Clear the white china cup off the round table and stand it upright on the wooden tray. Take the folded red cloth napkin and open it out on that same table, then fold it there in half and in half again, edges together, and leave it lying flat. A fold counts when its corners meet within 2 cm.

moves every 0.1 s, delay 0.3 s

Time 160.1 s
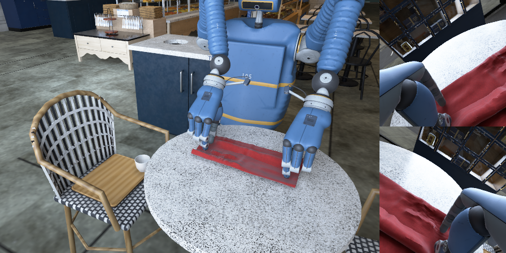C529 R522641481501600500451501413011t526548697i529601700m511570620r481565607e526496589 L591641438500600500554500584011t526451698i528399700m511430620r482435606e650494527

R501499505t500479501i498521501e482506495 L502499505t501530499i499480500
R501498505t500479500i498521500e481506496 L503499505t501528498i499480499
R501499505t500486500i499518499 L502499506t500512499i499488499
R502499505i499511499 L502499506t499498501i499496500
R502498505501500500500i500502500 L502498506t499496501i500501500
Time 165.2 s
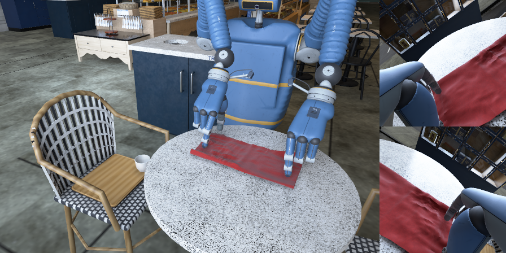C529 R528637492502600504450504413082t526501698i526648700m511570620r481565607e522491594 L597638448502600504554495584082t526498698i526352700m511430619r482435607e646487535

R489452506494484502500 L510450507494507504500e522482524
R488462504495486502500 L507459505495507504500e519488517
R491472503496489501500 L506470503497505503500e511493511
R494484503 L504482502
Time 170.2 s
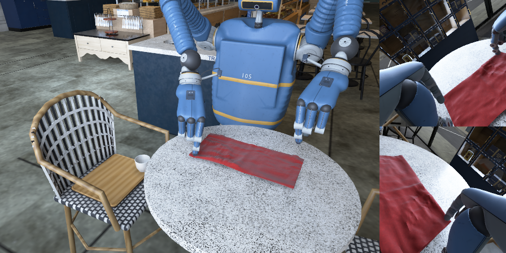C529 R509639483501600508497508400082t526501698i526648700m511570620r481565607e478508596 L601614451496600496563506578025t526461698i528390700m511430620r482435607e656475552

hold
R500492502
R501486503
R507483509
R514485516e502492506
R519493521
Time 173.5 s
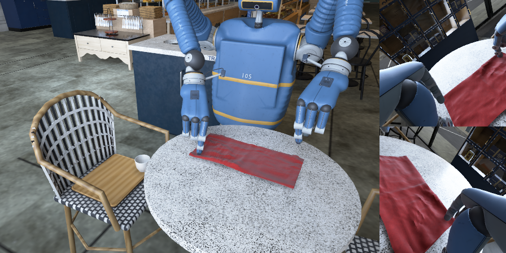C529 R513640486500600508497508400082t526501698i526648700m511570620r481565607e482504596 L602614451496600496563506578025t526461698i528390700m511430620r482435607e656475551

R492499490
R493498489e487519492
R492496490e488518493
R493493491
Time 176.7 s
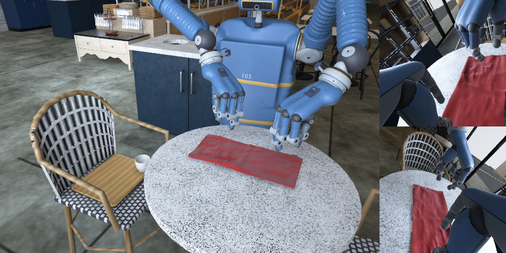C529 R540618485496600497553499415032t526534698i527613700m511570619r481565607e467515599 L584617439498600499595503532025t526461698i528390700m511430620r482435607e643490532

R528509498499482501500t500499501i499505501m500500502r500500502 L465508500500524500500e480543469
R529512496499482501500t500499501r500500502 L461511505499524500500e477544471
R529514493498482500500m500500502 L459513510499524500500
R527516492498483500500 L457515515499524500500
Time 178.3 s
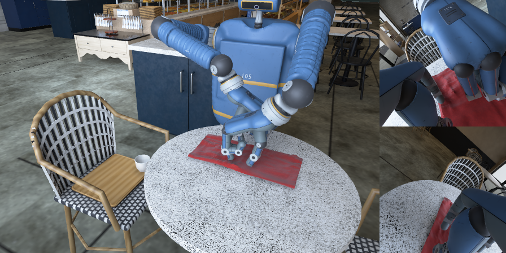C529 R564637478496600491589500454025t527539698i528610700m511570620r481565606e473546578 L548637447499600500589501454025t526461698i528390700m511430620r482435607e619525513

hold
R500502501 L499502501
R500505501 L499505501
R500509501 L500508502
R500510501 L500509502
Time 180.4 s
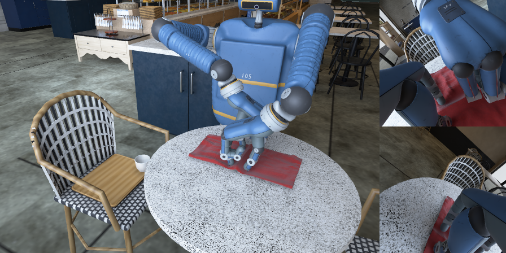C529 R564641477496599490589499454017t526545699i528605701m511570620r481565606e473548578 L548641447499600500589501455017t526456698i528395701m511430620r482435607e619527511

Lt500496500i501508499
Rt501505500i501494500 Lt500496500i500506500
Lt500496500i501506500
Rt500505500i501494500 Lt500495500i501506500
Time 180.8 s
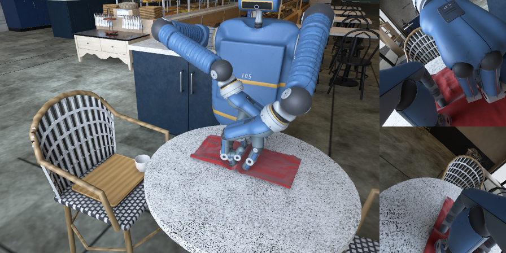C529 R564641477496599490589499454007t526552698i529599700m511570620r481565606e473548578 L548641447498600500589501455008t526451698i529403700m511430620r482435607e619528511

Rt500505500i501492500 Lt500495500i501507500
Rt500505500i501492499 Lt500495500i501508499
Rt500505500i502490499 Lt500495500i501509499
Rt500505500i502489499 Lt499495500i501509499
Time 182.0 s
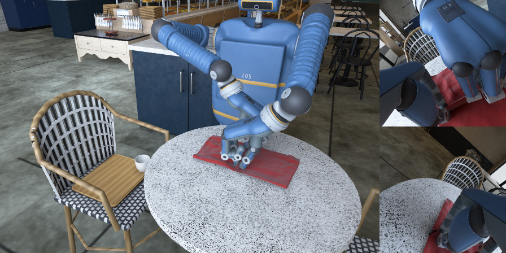C529 R565641477497599490589498454000t526563698i530588702m511570619r481565606e472549578 L548641447499600500589501455000t527440698i530415701m511431616r482435603e619527511

Rm500500495r500501495 Lm500500495r500499496
Rt503526491m500500495r500501496 Lm500500495r500499496
Ri492482492m500500495r500501496 Li499526489m500500495r500499496
Rm500500495r500501496 Lt499474491m501499496r500499496
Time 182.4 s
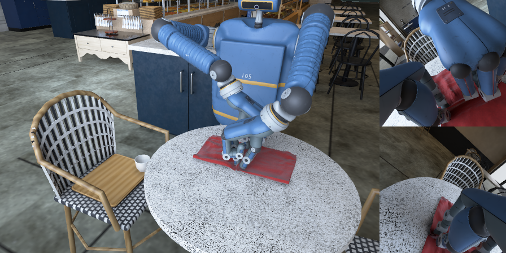C529 R564641476496599490589499454000t523564698i543579700m511570612r481565599e472548578 L548641447499600500589501455000t529441698i536417701m511431610r482435597e619527511

Rt513522493i497482492m500500495r500501496 Lm500499497r500498497
Ri504479491m500501496r500501497 Lm500498497
Rr500502497 Lm500498498r500498499
Rm500502498
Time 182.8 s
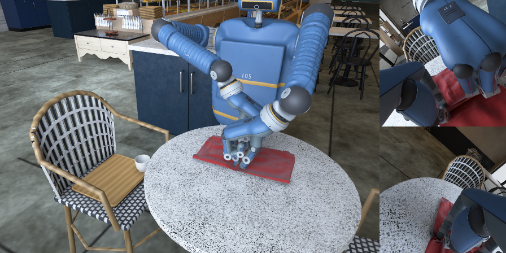C529 R564642478496599490589499454000t510568695i531578699m511570606r481567593e473548578 L548642447499600500589501455000t526440698i531416701m511430604r482433592e619527512

hold
hold
hold
hold
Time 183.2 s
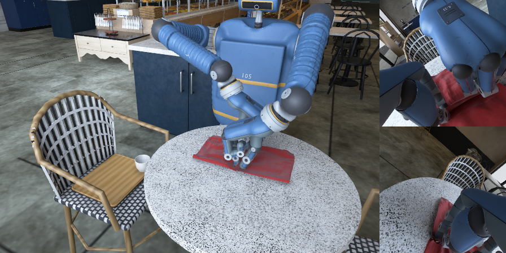C529 R564642477496599490589499454000t513568696i536576698m511572602r481569590e473549578 L548642447499600501589501455000t526440698i531415701m511428601r481431590e619527511

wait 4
R499503502502500499500t515518495i499483493m500500501r500500501
R498503501504500498500t514505498i497496497m500498508r500498507
R498502501506500497500t513489501i495516502m500497512r500497512
R498502500506500497500t514484502i496521502m500500510r500499511
R498501500506500498500t517483503i495520502m500501510r500499509
R500501501505500498500t510489502i495520502r500498505
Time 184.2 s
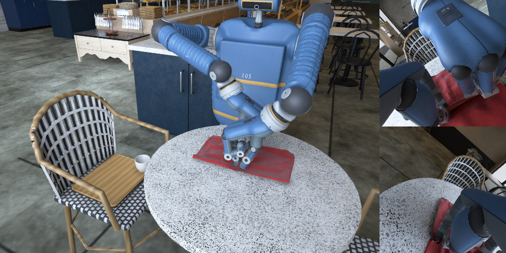C529 R564642477498600493589499454000t512567695i534576698m511570607r481567595e473550577 L548642447499600501589501455000t526440698i531415701m511428601r481431590e619527511

Rt507492502i495516501
hold
Rt500502500i499500500
R500502503t499508499i501489499m500499497r500501497
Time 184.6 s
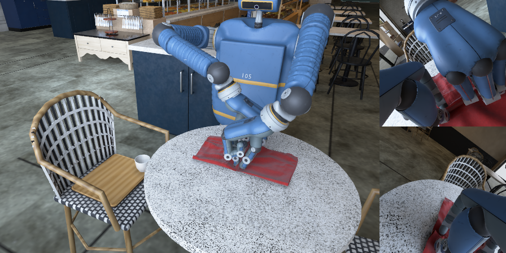C529 R564642477500600499589499454007t528551697i529598699m511571619r481565606e474553576 L548642447499600501589501455000t526440698i531415701m511428601r481431590e619527511

Rt500516496i503482496m500499495r500500495
Rt501519494i503479494m500499495r500500495
Rt501511497i501489497m500500495r500500495
Rt501502500i500498500m500500495r500501495
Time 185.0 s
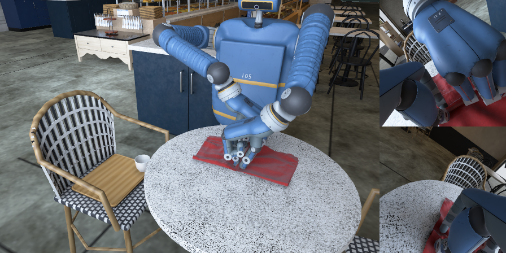C529 R564642477501600500589499454003t527555697i529598699m511570617r481565604e474554575 L548642447499600501589501454000t526440698i531415701m511428601r481431590e619527511

Rt501501500i500500501m500500495r500501495
Rt501499501i500501501m500500495r500501496
Rt500499501m500500495r500501496
Rt501501500i500500501m500500495r500501496
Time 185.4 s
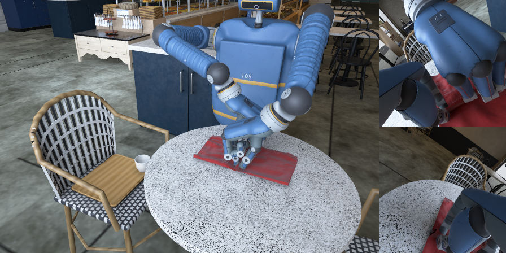C529 R564642477501600500589499454000t527563695i530588697m511570611r481565597e474554576 L548642447499600501589501455000t526440698i531415701m511428601r481431590e619527511

Rt501502500i500499500m500501496r500501497
Rm500501497r500502498
Rt501503500i500498500m500502497r500502498
hold
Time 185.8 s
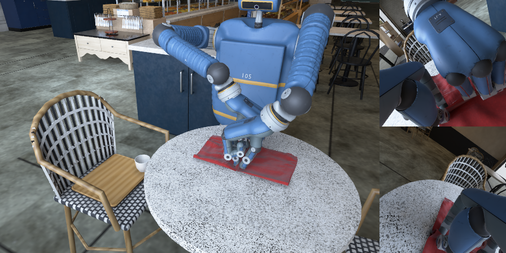C529 R564642477501600500589499454000t527562696i531588698m511570604r481567592e474554576 L548642447499600500589501455000t526440698i531415701m511428601r481431590e619527511

Rt500504499
Ri500497499
hold
Rt501505499
hold
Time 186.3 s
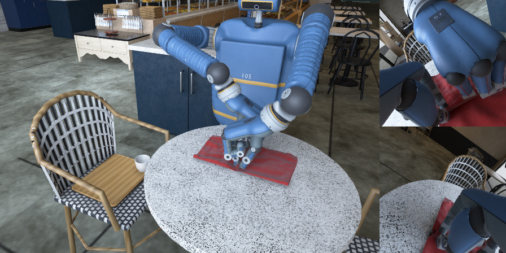C529 R564642477501600500589499454000t526563697i530588699m511572601r481569590e474554576 L548642447499600500589501455000t526440698i531415701m511428601r481431590e619527511

hold
R500497501 L500498501
R500492501 L500493501
R500485501 L500487501
R501479501i501496499 L501480501
R502472501e504497498 L502473501
R503470501 L503469501
R503471500 L503469500
R502475500 L503472500e502502498
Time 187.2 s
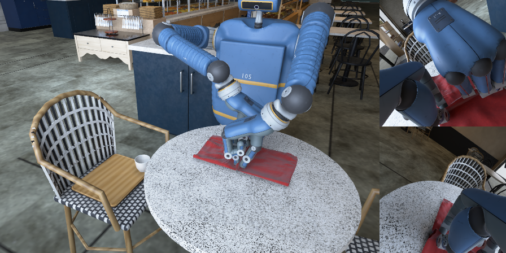C529 R564639477501600500589499454000t526563697i530588699m511572601r481569590e474552576 L548639447499600500589501455000t526440698i531415701m511428601r481431590e619526512

R502482500 L502481500
hold
hold
hold
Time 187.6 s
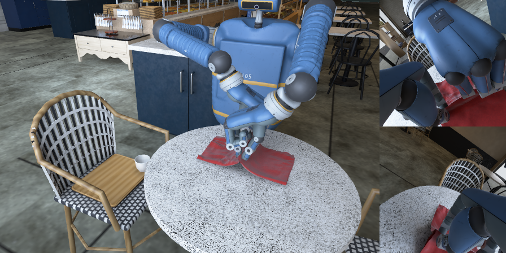C529 R565630477501600500589499454000t527563697i531588699m511572601r481569590e475548576 L549630446499600500589501455000t526440698i531415701m511428601r481431590e620521514

hold
R501492501 L502491501
R503484500 L504484500
R506473499 L507473498
R509465497 L509465498
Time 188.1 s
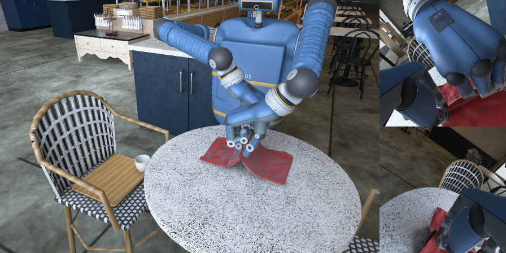C529 R565628476501600500589499454000t527563697i531588699m511572601r481569590e475547576 L549628446499600500589501455000t526440698i531415701m511428601r481431590e621520514

R510460496 L510459497
R511457496e518490493 L511457497e497500501
R511457497 L511457496
R511456496 L511457496
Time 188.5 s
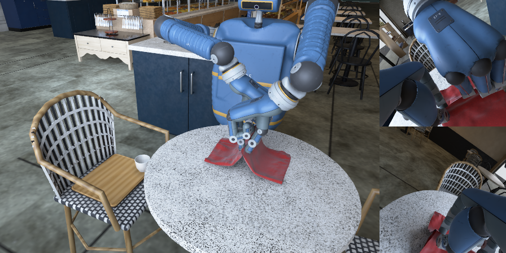C529 R567622476501600500589499454000t527563697i531588699m511572601r481569590e477544576 L551622445499600500589501455000t526440698i531415701m511428601r481431590e622518515

R510457496 L510457497
R510458496 L510458497
R509462497 L509463498
R507470498 L507470498
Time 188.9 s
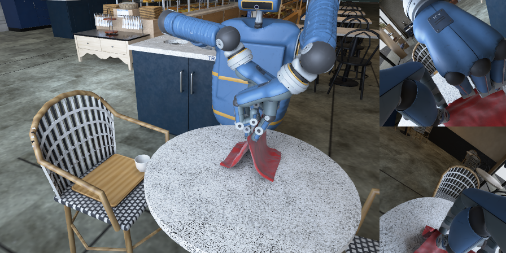C529 R570609474501600500589499454000t527563697i531588699m511572601r481569590e482539575 L555609444498600500589502455000t526440698i531415701m511428601r481431590e623514518

R504481500 L505481499
R502490501 L502490501
hold
hold
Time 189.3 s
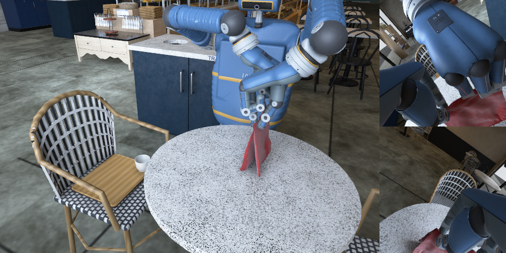C529 R573597472501600500589499454000t527563697i531588699m511572601r481569590e487533575 L558597442498600500589501455000t526440698i531415701m511428601r481431590e624511519

hold
hold
hold
hold
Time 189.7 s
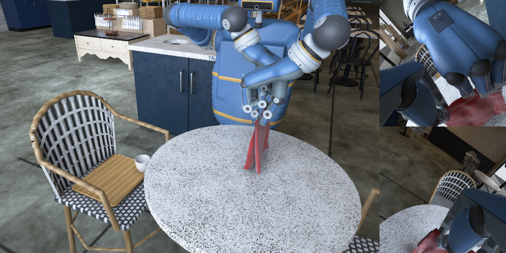C529 R574595472501600500589500454000t527563697i531588699m511572601r481569590e488532575 L558595442499600500589501455000t526440698i531415701m511428601r481431590e624511519

L500498503
hold
hold
hold
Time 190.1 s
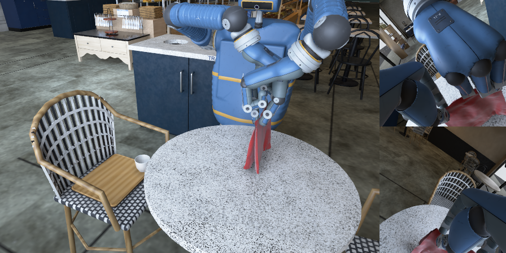C529 R574595472501600500589499454000t527563697i531588699m511572601r481569590e488532575 L558595442499600500589501455000t526440698i531415701m511428601r481431590e624511519

hold
hold
hold
hold
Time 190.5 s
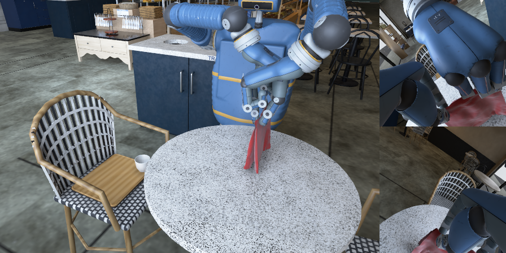C529 R574595472501600500589499454000t527563697i531588699m511572601r481569590e488532575 L558595442499600500589501455000t526440698i531415701m511428601r481431590e625511519

hold
hold
hold
hold
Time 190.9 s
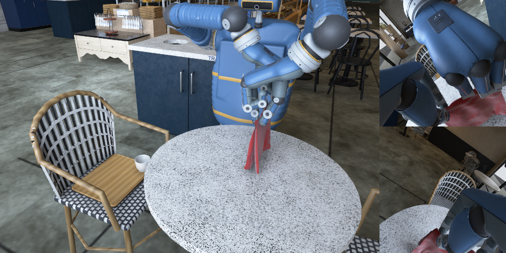C529 R574595472501600500589499454000t527563697i531588699m511572601r481569590e488532575 L558595442499600500589501455000t526440698i531415701m511428601r481431590e625511519

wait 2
R495502504 L495503504
R489507507e491513499 L489507507
R481510510 L481510511
R476512513 L476511514
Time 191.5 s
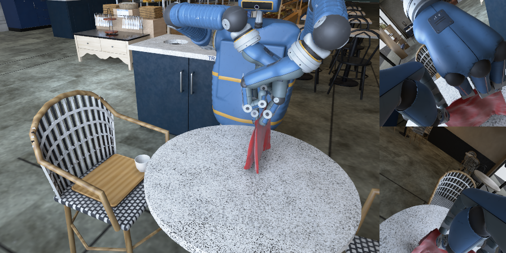C529 R574595472501600500589499454000t527563697i531588699m511572601r481569590e488532575 L558595442499600500589501455000t526440698i531415701m511428601r481431590e625511519

R472510515 L472510516e484512498
R470509517 L470508517e484512498
R468508517 L469508517e483513499
R468509517 L468508518e482514499
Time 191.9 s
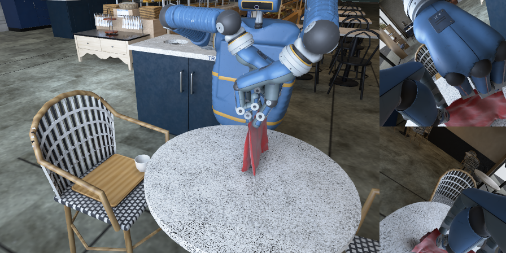C529 R568598475500600499589499454000t527563697i531588699m511572601r481569590e483534577 L553598445499600500589501455000t526440698i531415701m511428601r481431590e622511520

R467511518 L467511518e480515500
R467514518 L467514518e480516499
R466517518 L467518519e479517499
R467521518 L467520518e479519498
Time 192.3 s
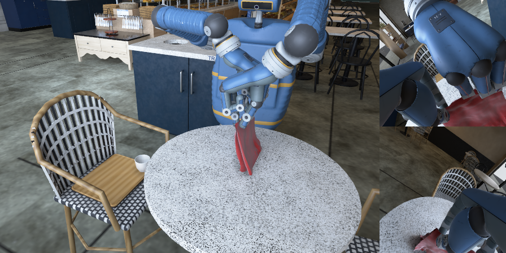C529 R559602480501600499589499454000t527563697i531588699m511572601r481569590e473535582 L543601450499600500589501455000t526440698i531415701m511428601r481431590e617512522

R468524517 L468523518e479520498
R469527517 L469526517e480522497
R469529516 L470529517
R470530516 L471530516
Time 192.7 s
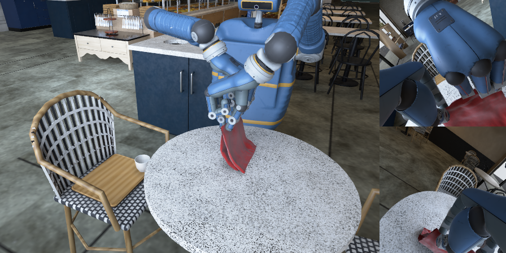C529 R548608485501600499589499454000t527563697i531588699m511572601r481569590e464537588 L532607455500600500589501455000t526440698i531415701m511428601r481431590e611513524

R471530516 L471529516
R471530516e481524510 L471529516
R471530516 L471529516
R471529515 L472529516
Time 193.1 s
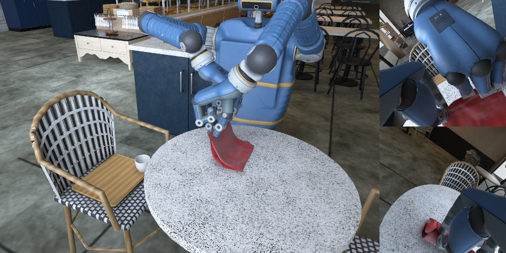C529 R538617490501600499589499454000t527563697i531588699m511572601r481569590e455542594 L523617460500600500589500455000t526440698i531415701m511428601r481431590e605517525

R474527515 L474527515
R476525513 L477525513
R479522512 L478522512
R480521512 L480520512e488527494
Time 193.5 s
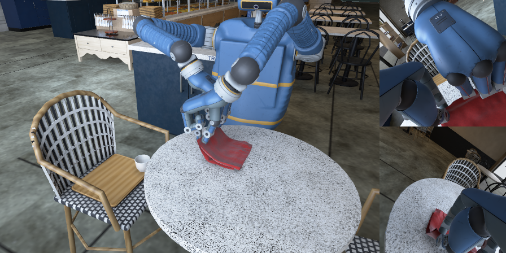C529 R529627495501600499589499454000t527563697i531588699m511572601r481569590e448548599 L513627465500600501589500455000t526440698i531415701m511428601r481431590e599523526

R480518511 L481517511
R482515511 L482515511
R483511510e492514507 L483510510
R485508508e494515504 L485507509
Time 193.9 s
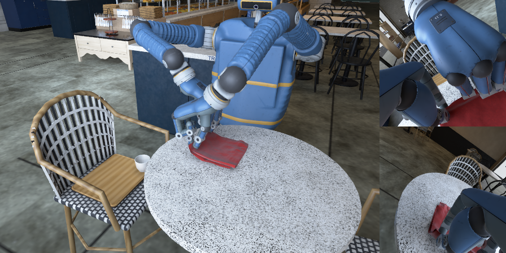C529 R521635499501600499589499454000t527563697i531588699m511572601r481569590e444552604 L506634468500600500589500454000t526440698i531415701m511428601r481431590e594528527

R490505506e497511501 L491504507
L496502504
hold
hold
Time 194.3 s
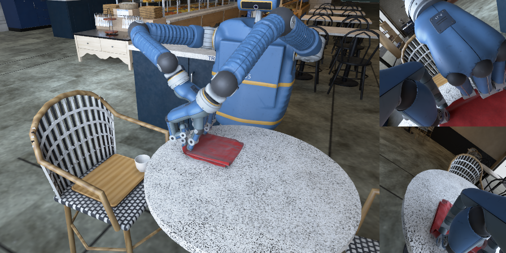C529 R516639502501600499589499454000t527563697i531588699m511572601r481569590e440555608 L500638471500600500589500454000t526440698i531415701m511428601r481431590e591532527

hold
hold
hold
R502498500
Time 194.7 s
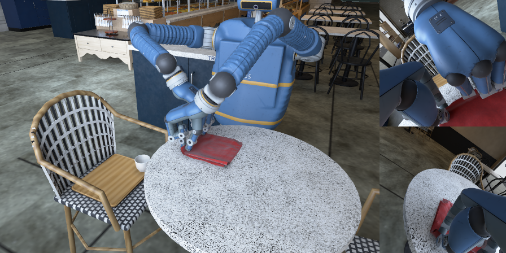C529 R515640502501600500589499454000t527563697i531588699m511572601r481569590e439555609 L499639472499600500589501455000t526440698i531415701m511428601r481431590e591532528

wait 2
R500499501 L500500502
R498501502 L498502503
R496502503 L496503504
R495503504 L495503504
R494502504 L495502504
